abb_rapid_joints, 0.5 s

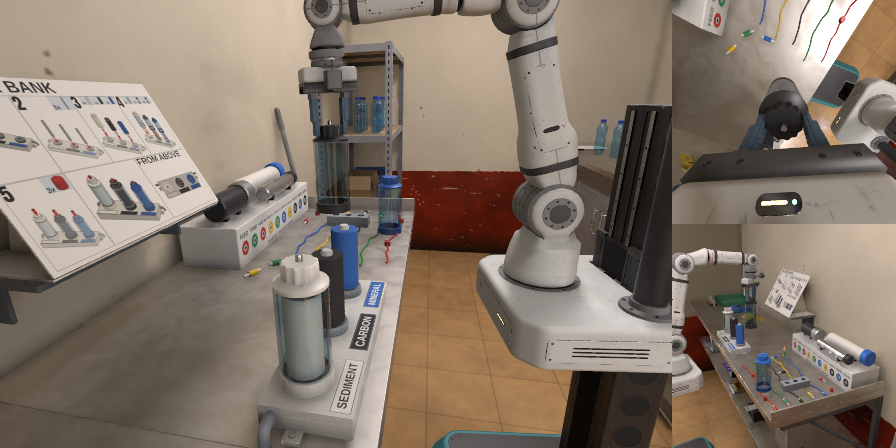R joints -1 8 87 0 86 -113, 518 6 359, -2 1 -100, -91 -40 1, 50. Torso joints 495. Base. Camera 431 832 413, 9 -95 -30, -100 -9 -3
MoveAbsJ [-0.6,7.6,87.4,0.3,86.1,-113.3], vmax, fine, tool0;
g_MoveTo 49.5;
Set_torso [494.5];
Set_base [0.0,0.0,0.0];

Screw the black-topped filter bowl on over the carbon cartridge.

MoveAbsJ [-14.8,9.3,79.8,0.4,91.8,-137.1], vmax, fine, tool0;
g_MoveTo 39.6;
Set_base [-0.1,0.0,0.0];
